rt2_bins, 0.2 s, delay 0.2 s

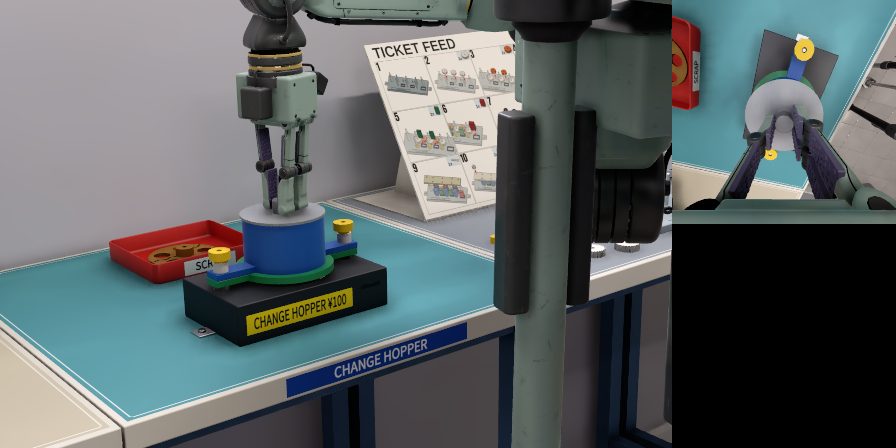R 550 236 149, 0 0 -100, -84 -54 0, 21. Base. Camera -683 594 479, 91 -31 -28, -34 -94 -3

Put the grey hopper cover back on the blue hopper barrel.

0 128 128 128 128 128 128 162 128 128 128
